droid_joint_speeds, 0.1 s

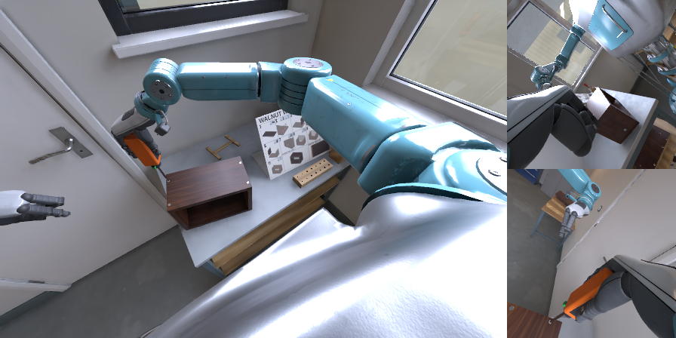R joints 88 20 -85 83 83 -47 2, 536 36 1127, 8 12 -99, 48 87 14, 38, tips 10 12 127, 23 65 129, 3 64 135. L joints 75 52 -76 71 137 -80 -102, 480 246 1089, 9 -36 -93, 32 89 -32, 0, tips 21 -44 81, 17 -48 124, 6 -43 74. Torso joints 419. Base. Head -34 52. Camera 95 -41 1469, 51 -34 -79, -55 -83 0

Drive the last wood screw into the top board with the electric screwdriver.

[-0.02, -0.01, 0.00, -0.03, 0.00, 0.01, -0.02, 0.76, 0.000, 0.000, 0.000, 0.000, 0.000, 0.000, 0.000, 0.000, 0.000, 0.00, -0.01, 0.00, -0.03, 0.00, -0.01, -0.01, 1.00, 0.000, 0.000, 0.000, 0.000, 0.000, 0.000, 0.000, 0.000, 0.000, 0.000, 0.000, 0.000, 0.00, 0.00, 0.00]
